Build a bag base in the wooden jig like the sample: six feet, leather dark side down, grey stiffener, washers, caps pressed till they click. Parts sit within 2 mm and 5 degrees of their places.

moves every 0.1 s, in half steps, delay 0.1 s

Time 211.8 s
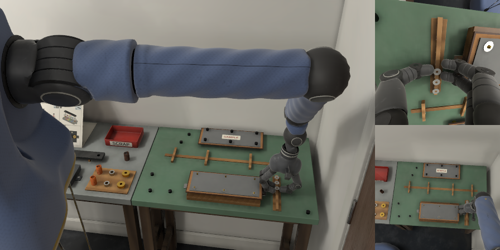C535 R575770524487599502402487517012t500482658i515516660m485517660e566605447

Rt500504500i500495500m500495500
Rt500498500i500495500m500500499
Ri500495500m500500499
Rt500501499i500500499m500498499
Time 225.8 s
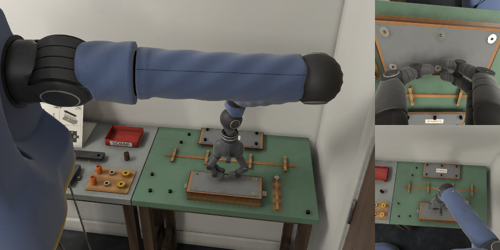C535 R530760536497600501401497516014t500481659i515517660m485517660e566611453

R569496503500500504500
R585498503500500504500
R591496505500500504500
R593494506500500504500
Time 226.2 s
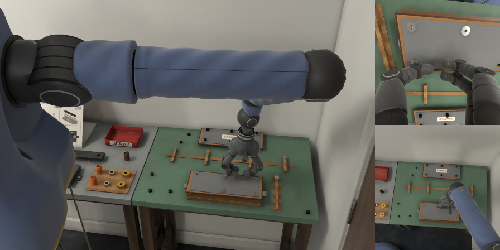C535 R544760537494600501402494516014t500481659i515517660m485517660e566608451

R591496507502500504500
R591496507502500504500
R589496505502500504500
R579496504500500504500
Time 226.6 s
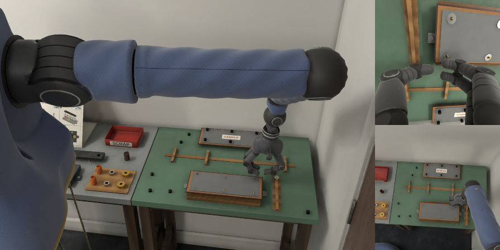C535 R564760538491600502402490516014t500481659i515517660m485517660e566607450

R565496503500500502500
R544496501
R526496499502500500500
R510496499
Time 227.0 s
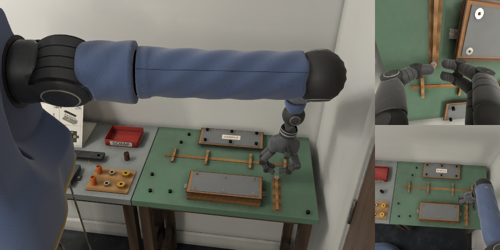C535 R577760539488599502402488516014t500481659i515517660m485517660e566608451

hold
hold
hold
hold
hold
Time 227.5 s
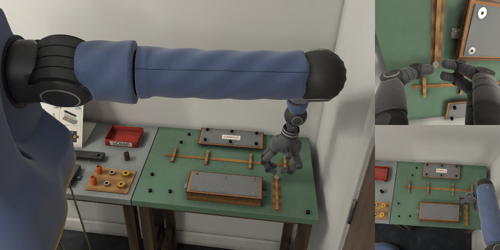C535 R578760539488599502402488516014t500481659i515517660m485517660e566608451

hold
R498508498
R496522498
R496536498498500500500
R498540498
R498534498
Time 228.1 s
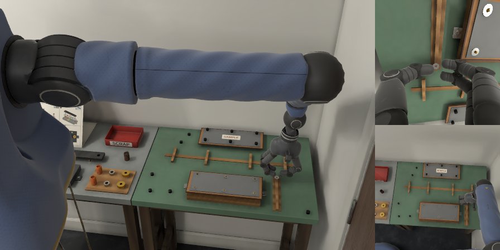C535 R578765539488599502402488516014t500481659i515517660m485517660e566611453

R498520498
R498508498
hold
hold
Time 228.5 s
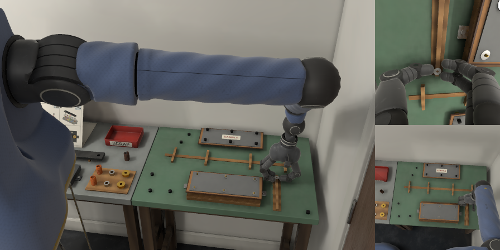C535 R578771539488599501402488516014t500481659i515517660m485517660e565615455

Rt500505500i500496500m500496500
Rt500506500i500495500m500495500
Ri500495500m500495500
Rt500499500i500495500m500500501
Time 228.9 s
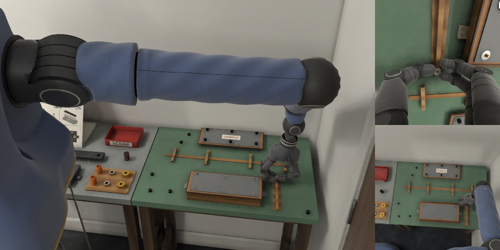C535 R578770539488599501402488516007t500485659i515514660m485514660e565615455

Ri500495500m500500499
Ri500495500
Rt500502499i500499499m500498499
Rt500504498i500498498m500497499
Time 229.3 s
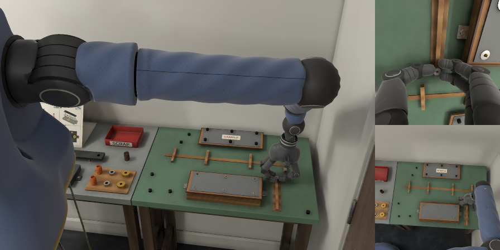C535 R577770539488599501402488516006t500484659i515511661m485514660e565615455

hold
Rm500497499
hold
Rt500501500
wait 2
R498492498
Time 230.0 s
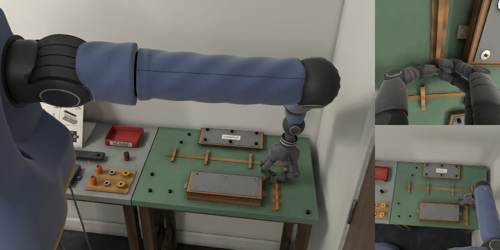C535 R577770539488599502402488516003t500486658i515511661m485514660e565615455

R498484498
R498472498
R496460498
R486450497
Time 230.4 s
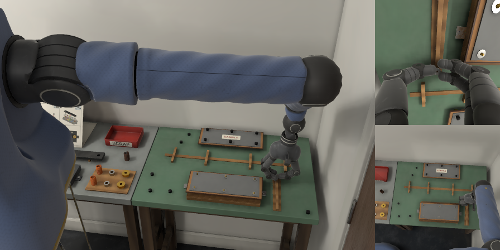C535 R578767539488599502402488516002t500486658i515509659m485513659e566613454

R470444499
R444454502500500498500
R420468502
R402484502500500498500
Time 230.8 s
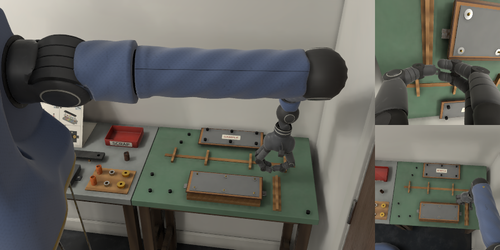C535 R567757540490599502402489516002t500486658i515509659m485513659e566606450

R396494503500500496500
R392498503
R392498501498500498500
R392498501498500498500
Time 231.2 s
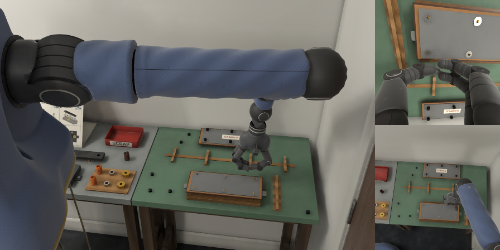C535 R548756541492600501402492517002t500486658i515509659m485513659e566607450

R392498503500500498500
R392496503500500498500e497528528
R392496503500500496500
R384496506
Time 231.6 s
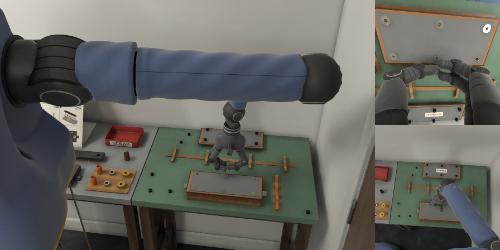C535 R527756541494600501402494517002t500486658i515509659m485513659e566612454

R386498502498500498500
R408498502498500498500
R424498502m500497499
R446498500500500498500
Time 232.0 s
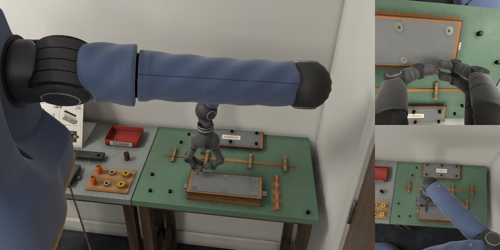C535 R505757543497600500401497517002t500486658i515509659m485513659e564621462

R466496500
R484496500
hold
hold
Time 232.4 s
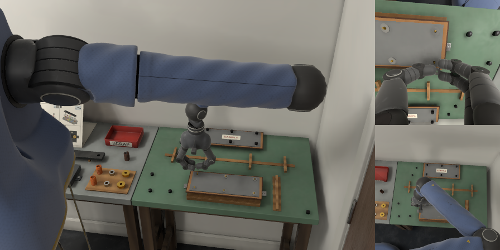C535 R499756543497600500401497517002t500486658i515509659m485512660e563625466

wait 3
R503504488
R506512479
R504518481
R501520492
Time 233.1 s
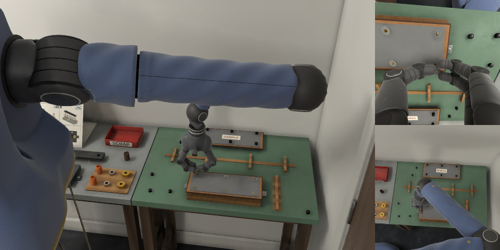C535 R500758541497600500401497517002t500486658i515509659m485512660e563624465

R500518498
R498514500
R498510498
R498508498
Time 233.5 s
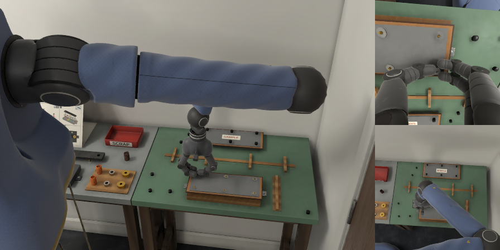C535 R500762540497600500401497517002t500486658i515509659m485512660e563626465

hold
hold
hold
Rt500501500m500498499
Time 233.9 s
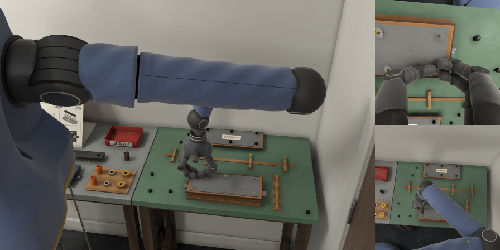C535 R500764540497600500401497517002t500486658i515509659m485512660e563627465

Rt500501500m500499500
Rt500498500i500502500m500502500
Rt500497500i500503500m500503500
Rt500495500i500505500m500505500
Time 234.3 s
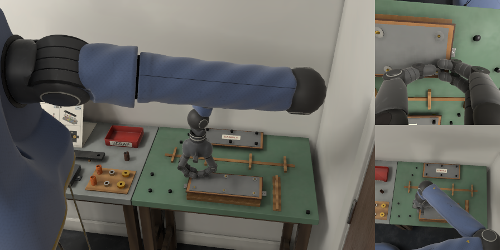C535 R500764540497600500401497517003t500485658i515510659m485513660e563627465

Ri500506500
Ri500505501
Ri500504501
R498490498
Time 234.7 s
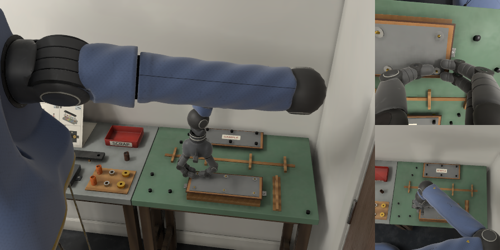C535 R500764540497600500401497517013t500481658i515516659m485517660e563626465

R498480498
R491474495
R479476492
R458484486
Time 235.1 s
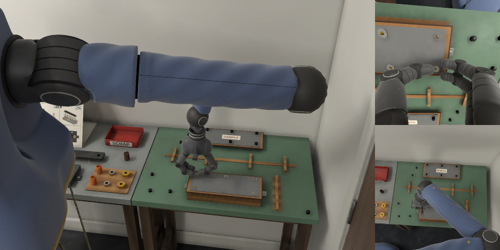C535 R499760540497600500401497517014t500481658i515517660m485517660e563625465

R429492479500498498500
R409498471e487534533
R396498469500500498500e484540542
R392498467
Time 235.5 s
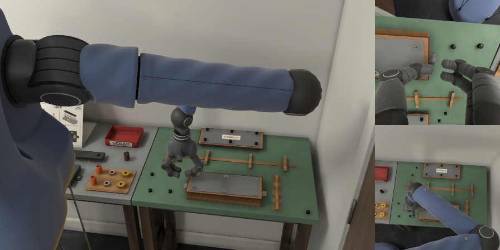C535 R484759535498600501401498516014t500481658i515517660m485517660e562630469

R390498465498500498500
R398498468
R413498473500500498500
R435498479
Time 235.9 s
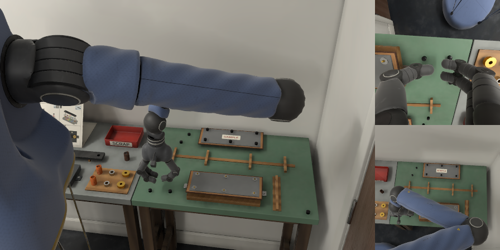C535 R461759529499600501401499516014t500481658i515517660m485517660e554645483

R456498484e483516532
R475496493
R490496497
R498498496
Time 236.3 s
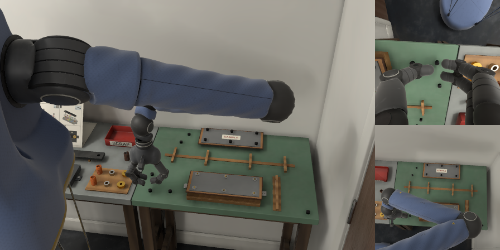C535 R455759527500600501401500516014t500481658i515517660m485517660e552648488

hold
hold
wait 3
R498512500
R498528502500498498500
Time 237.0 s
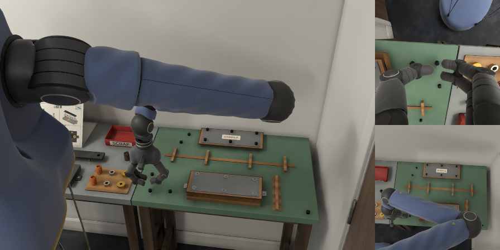C535 R455759527500600500401500516014t500481658i515517660m485517660e552648488

R498546500
R498552498500500500500
R498544498
R498528498
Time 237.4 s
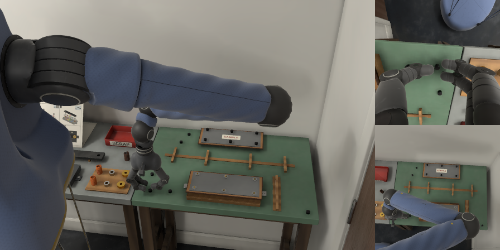C535 R455769527500600500401500516014t500481658i515517660m485517660e550653487

hold
R498500498
R498498498
Rt500505500i500496500m500496500
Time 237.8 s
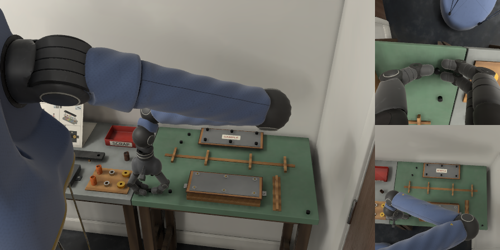C535 R455772527500600500401500516014t500481658i515517660m485517660e550654487

Rt500506500i500495500m500495500
Rm500495500
Rt500501500i500495500m500499500
Rt500498500i500495500
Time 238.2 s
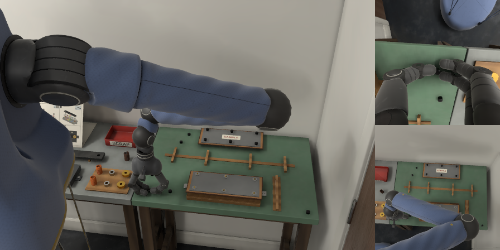C535 R455772527500600500401500516006t500485659i515513660m485514661e550654487

Ri500495500m500500499
Rt500501499i500500499m500499499
Rt500503499i500500499m500497499
Rt500504498
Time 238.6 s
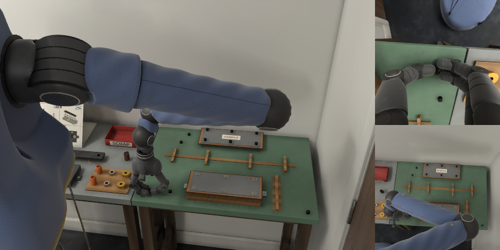C535 R455772527500600500401500516005t500484658i515509659m485514660e550654487

Rt500503499
Rm500497499
hold
Ri500499500m500496499
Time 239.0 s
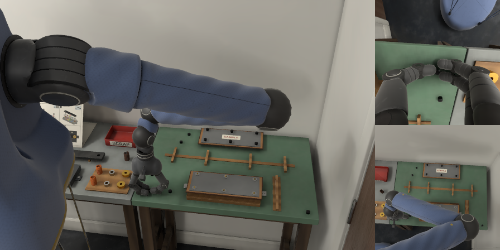C535 R455772527500600500401500516004t500485658i515509659m485514660e550654487

R498494498
R498478498
R500458498
R508440497500502500500
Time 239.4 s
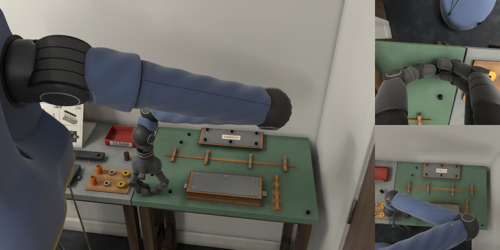C535 R455769527500600500401500516003t500485659i515508659m485514661e550653487

R522434498500504500500
R548446495500508500500
R570464495498510500500
R584480493498514500500
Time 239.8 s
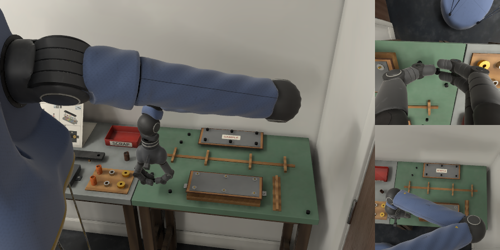C535 R462758527500600500402500520003t500485659i515508659m485514661e555644483

R590492495500516500500
R594498494500514500500
R592498492500514500500
R582496493502514500500
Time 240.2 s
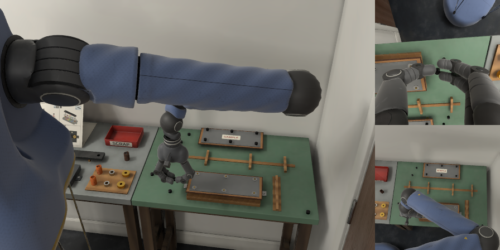C535 R482757526500600499405500530003t500485659i515508659m485514661e562630469

R568496495502512498500
R544496497
R526496499500504500500
R510498499
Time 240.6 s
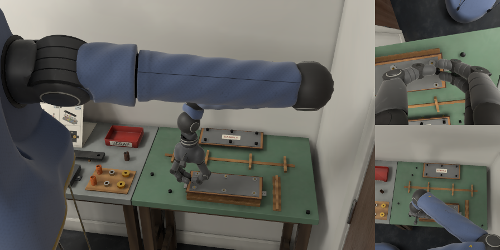C535 R495757525500600500407500536003t500485659i515508659m485514661e564620460

hold
hold
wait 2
Rt500503499m500495498
hold
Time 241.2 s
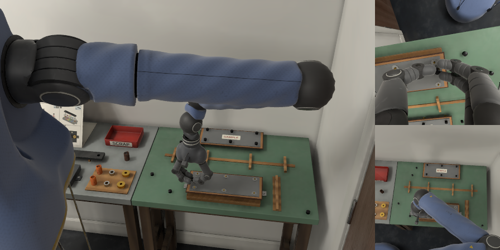C535 R496757525500600500407500537003t500485659i515508659m485514661e565619459

hold
R503512486
R506526477
R504526481
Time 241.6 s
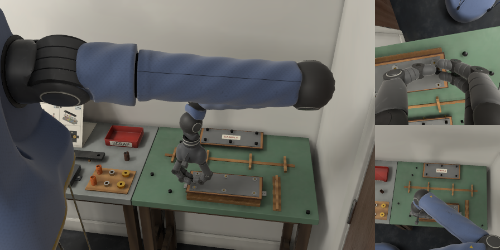C535 R496758524500600500407500537003t500485659i515508659m485514661e565619459

R501514492
R498508498
R498506498
hold
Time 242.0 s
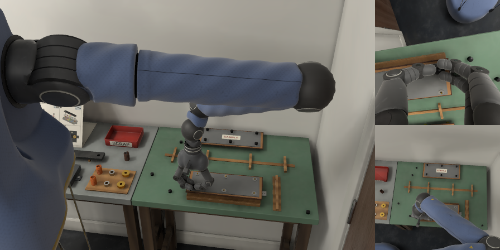C535 R497762522500600500407500537003t500485659i515508659m485514661e565620458

hold
R498500498
hold
Rm500497498
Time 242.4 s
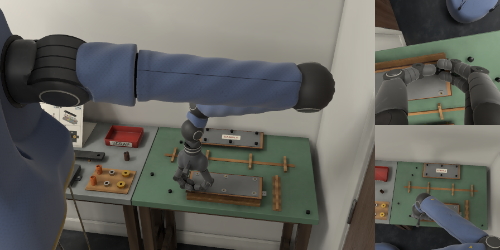C535 R497763522500600500407500537003t500485659i515508659m485514661e565620458

Rt500501500m500499500
Rt500499500i500501500m500501500
Rt500497500i500503500m500502500
Rt500496500i500504500m500504500
Rt500495500i500505500m500504500
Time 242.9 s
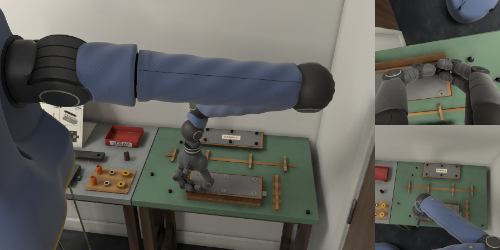C535 R497763522500600500407500537006t500484659i515510659m485515661e565620458

Rt500498500i500506500
Ri500505501m500501500
R498494498
R498486498i500502501m500499500
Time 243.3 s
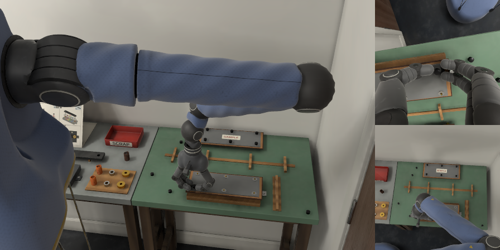C535 R497763522500600500407500537014t500481659i515516659m485518661e565620458

R496480498
R486480499500502500500
R468482503500506500500
R441488508500510500500e493526533
